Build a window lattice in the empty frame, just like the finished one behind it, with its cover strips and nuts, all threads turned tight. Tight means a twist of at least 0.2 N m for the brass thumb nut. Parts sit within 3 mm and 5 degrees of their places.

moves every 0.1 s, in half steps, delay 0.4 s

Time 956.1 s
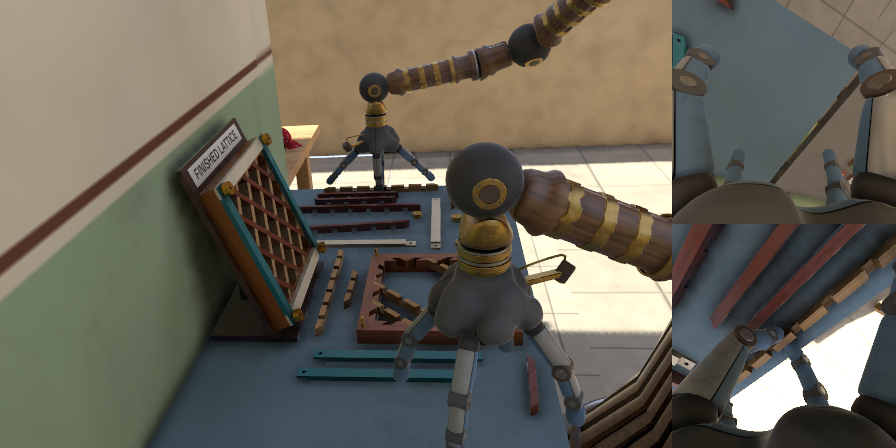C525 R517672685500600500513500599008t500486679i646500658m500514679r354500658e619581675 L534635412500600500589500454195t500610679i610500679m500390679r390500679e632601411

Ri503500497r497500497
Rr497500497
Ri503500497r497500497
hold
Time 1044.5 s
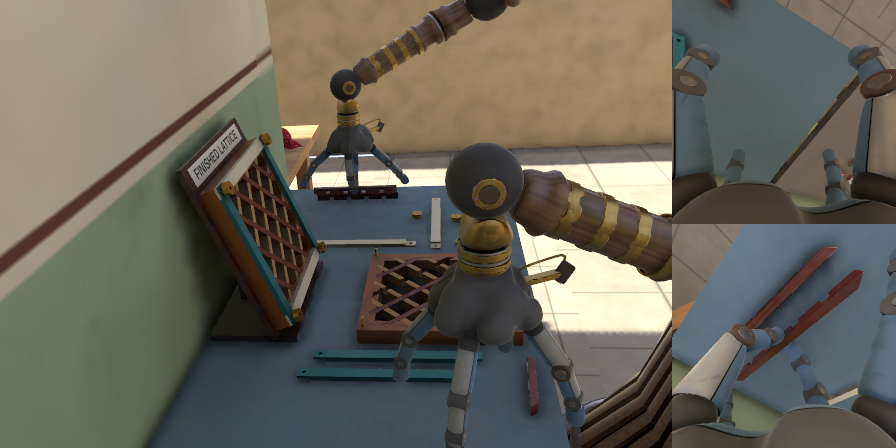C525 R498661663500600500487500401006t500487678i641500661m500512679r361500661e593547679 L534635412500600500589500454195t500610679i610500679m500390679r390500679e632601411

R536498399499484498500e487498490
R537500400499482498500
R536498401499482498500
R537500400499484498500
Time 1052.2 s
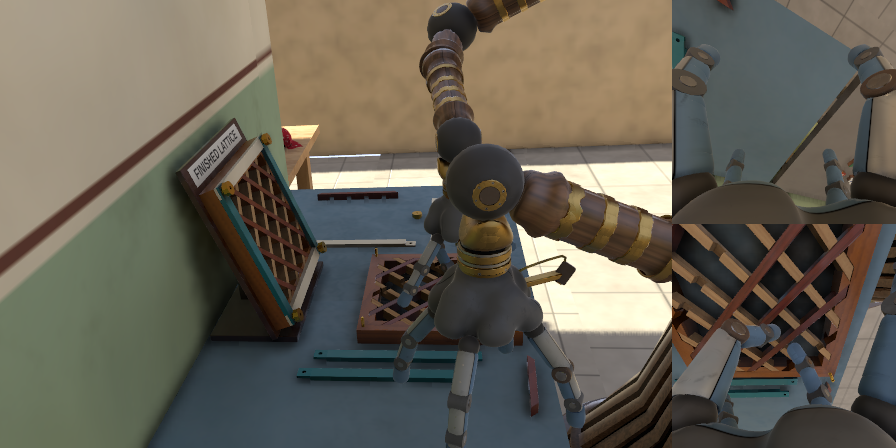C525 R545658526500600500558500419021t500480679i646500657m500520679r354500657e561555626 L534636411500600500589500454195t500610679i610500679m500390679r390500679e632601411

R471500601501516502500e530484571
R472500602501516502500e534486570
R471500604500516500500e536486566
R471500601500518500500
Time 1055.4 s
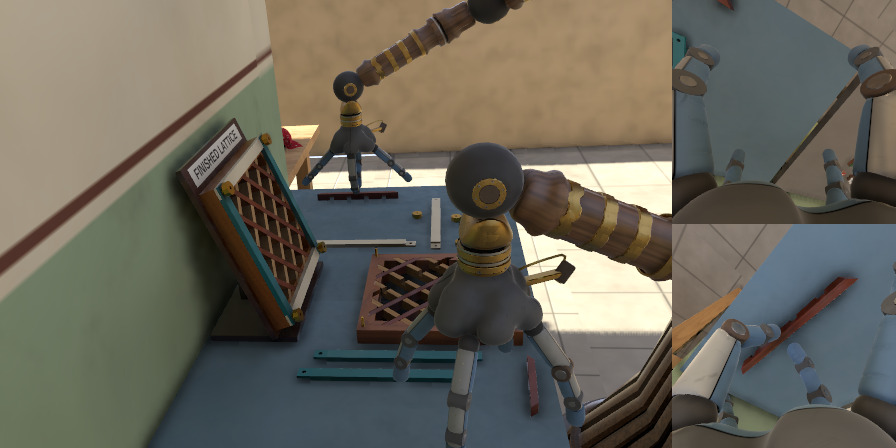C525 R500667676500600500486500401021t500480679i646500657m500520679r354500657e593551678 L534635412500600500589500454195t500610679i610500679m500390679r390500679e632601411

R502498499
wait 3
R503514500t500505500m500495500
R503526500
R503524497t500505500m500495500
R502512499t500505500m500494500
Rt500505500m500494500
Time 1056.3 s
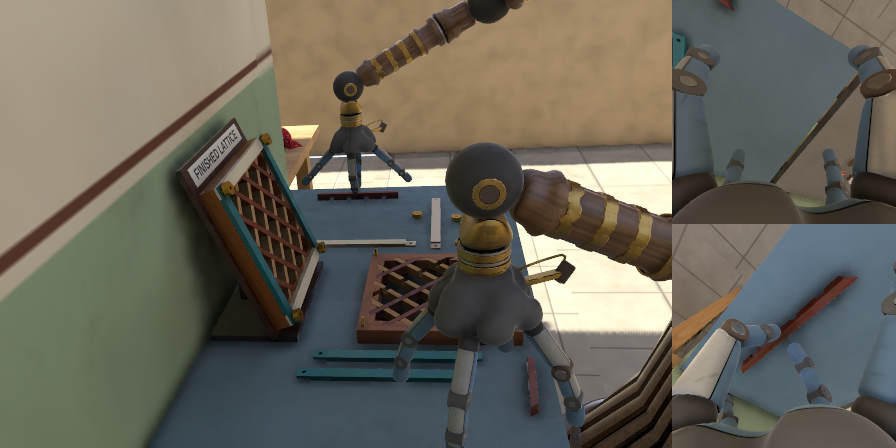C525 R499668676500600500486500401021t500480679i646500657m500520679r354500657e593552677 L534635412500600500589500454195t500610679i610500679m500390679r390500679e632601411

Rt500501500m500498499
R503500500t500505496i497500502m500490494r502500501
Rt500511493i493500506m500483489r505500505
Rt500514491i492500506m500479486r508500506
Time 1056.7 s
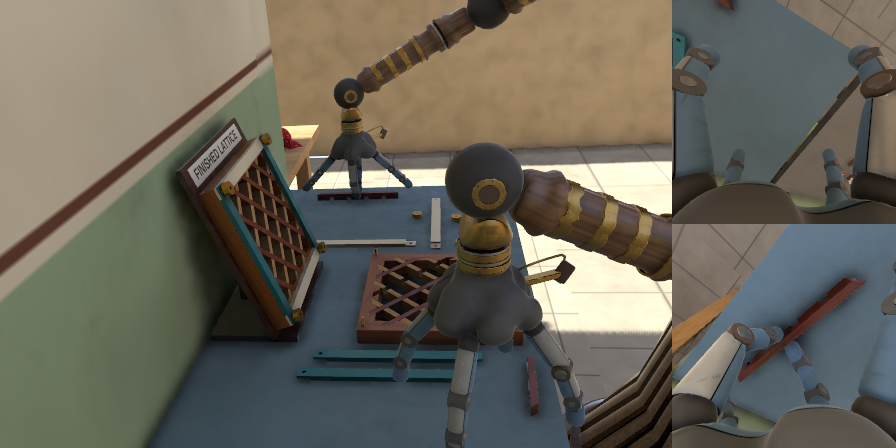C525 R500672676500600500486500401009t500486679i646500657m500515680r354500657e593554675 L534635412500600500589500454195t500610679i610500679m500390679r390500679e632601411

Ri492500506r508500506
Ri503500497r497500497
Ri503500497r497500497
hold
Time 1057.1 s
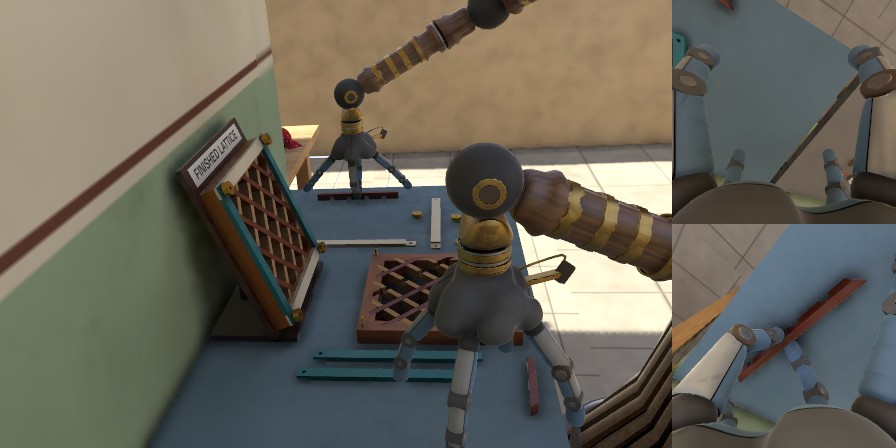C525 R500672676500600500486500401007t500487679i642500661m500513679r357500660e593554675 L534635412500600500589500454195t500610679i610500679m500390679r390500679e632601411

Ri503500497r497500497
Ri501500498r498500497
Rr499500498
hold
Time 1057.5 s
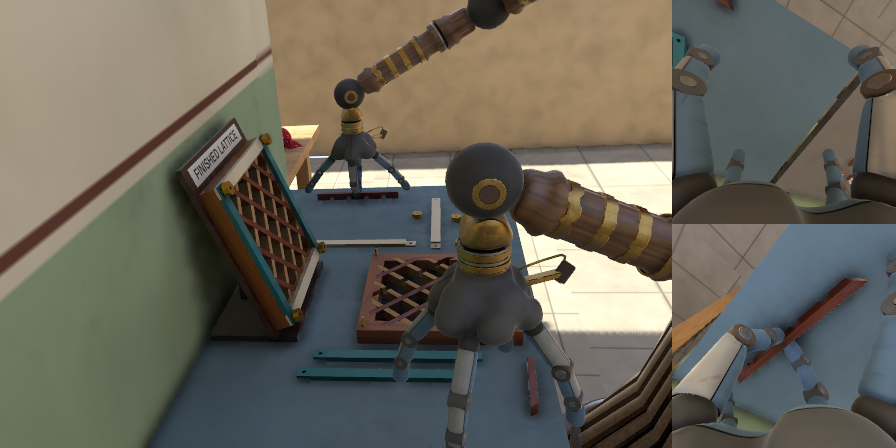C525 R500672676500600500486500401006t500487678i641500661m500513678r359500661e593554675 L534635412500600500589500454195t500610679i610500679m500390679r390500679e632601411

hold
hold
hold
R502496499
R502492499
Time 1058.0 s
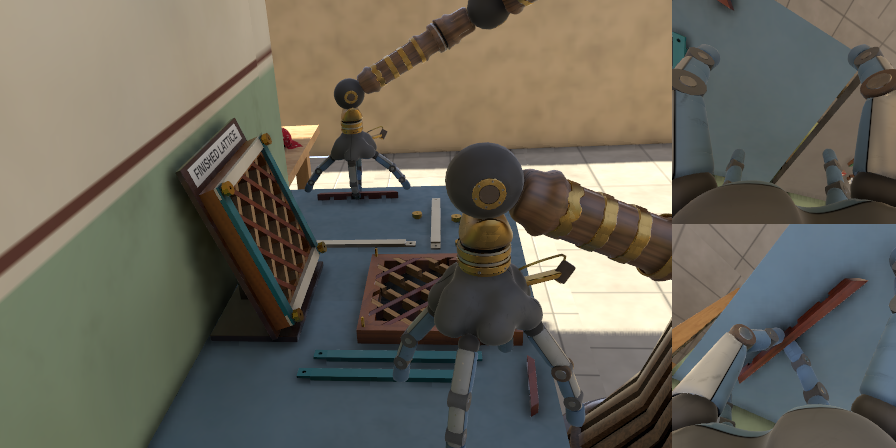C525 R500672676500600500486500401006t500487678i640500661m500513678r359500660e593554675 L534635412500600500589500454195t500610679i610500679m500390679r390500679e632601411

R501484502
R503476500
R503462497e501474514
R504450492e502466519
R509444470500498500500e508466522
R513446440499494498500e508468519
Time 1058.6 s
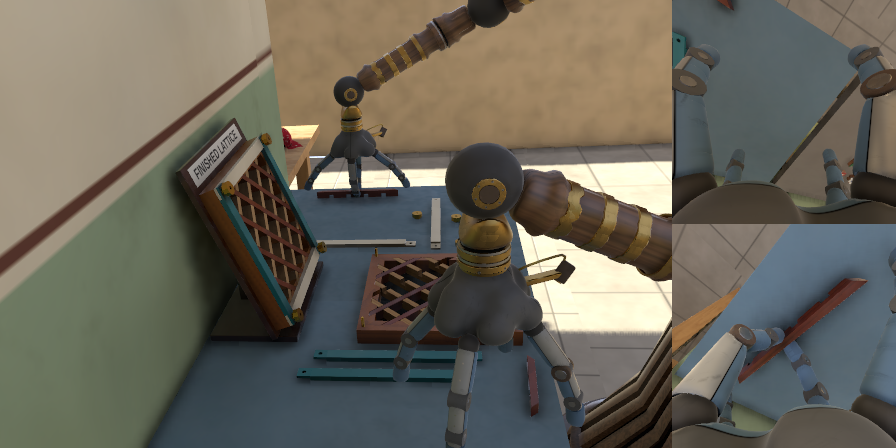C525 R500669676500600500486500401006t500487678i640500661m500513678r359500660e594553677 L534635412500600500589500454195t500610679i610500679m500390679r390500679e632601411

R518460418499490498500e500478510
R521480403499486498500e496488501
R522494397500482500500e489496493
R524498396500480500500e486500489
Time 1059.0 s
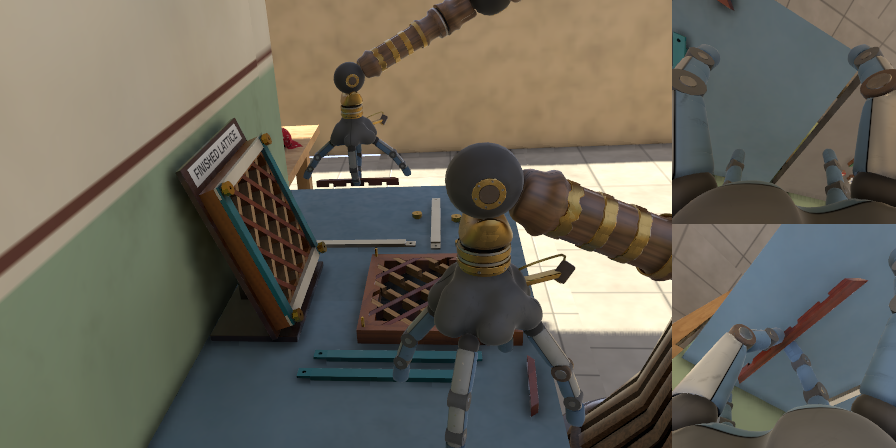C525 R501658669500600500488500401006t500487678i640500661m500513678r359500660e596545682 L534635412500600500589500454195t500610679i610500679m500390679r390500679e632601411

R524500396499478498500e482502484
R523500399499478498500e480502482
R523500399499480498500e474502477
R523498399499480498500e470504473
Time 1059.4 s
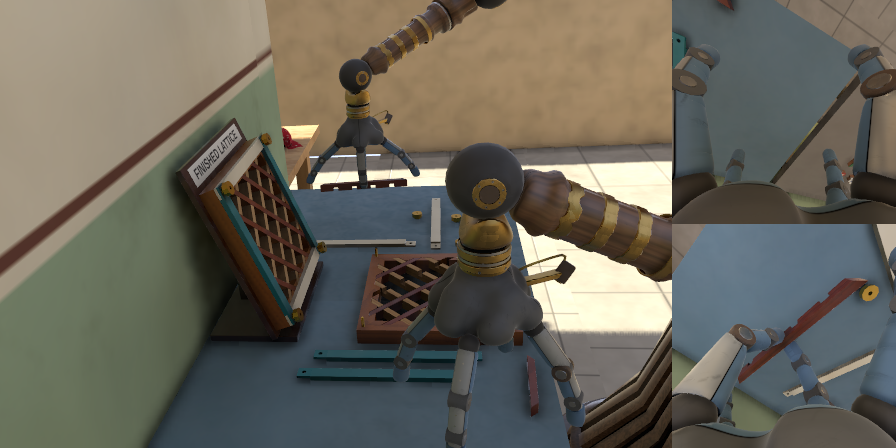C525 R505655646500600501501501400006t500487678i640500661m500513678r359500660e594543682 L534635412500600500589500454195t500610679i610500679m500390679r390500679e632601411

R523498399497480500500e472506471
R523498399498480501500e469506468
R523500399500480500500e464506462
R523500399499478498500e463510458
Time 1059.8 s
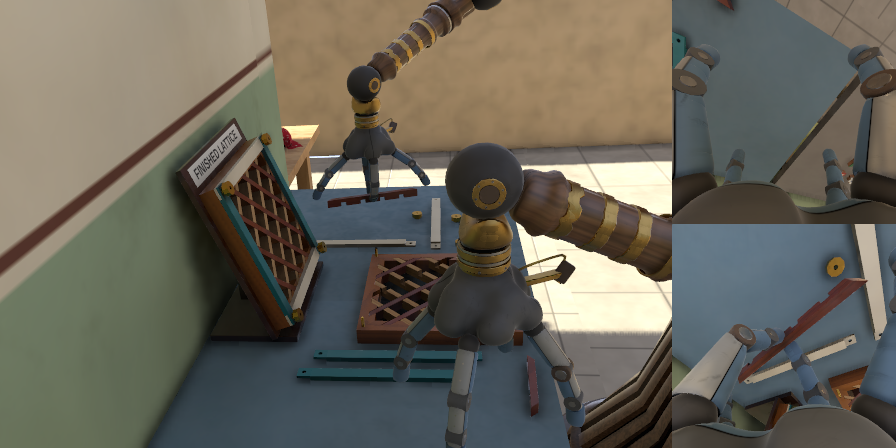C525 R510655624500600501517501401006t500487678i640500661m500513678r359500660e589543677 L534635412500600500589500454195t500610679i610500679m500390679r390500679e632601411

R522498400499478498500e465510457
R522498400498480501500e461508452
R523498399498480501500e460506448
R523498399500480500500e462508443
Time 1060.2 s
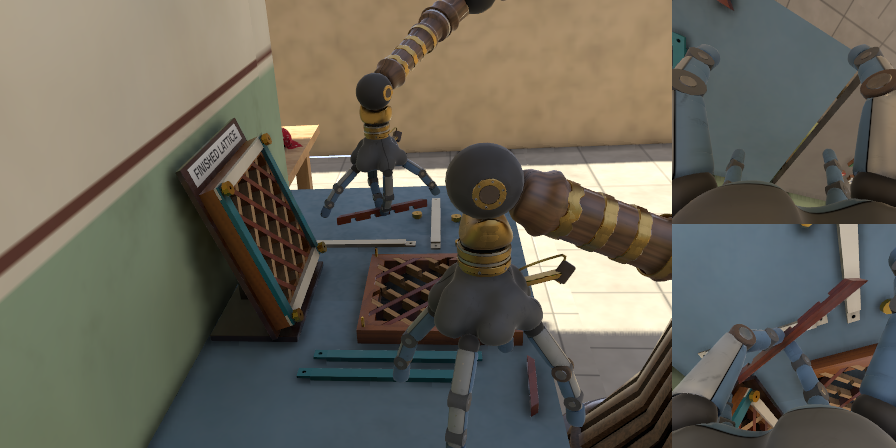C525 R515655601500600500533500405006t500487678i640500661m500513678r359500660e581544670 L534636412500600500589500454195t500610679i610500679m500390679r390500679e632601411

R523498399500480500500e462510438
R523500399498480501500e464510437
R523504401497484500500e464514431
R522508407499488498500e470518432
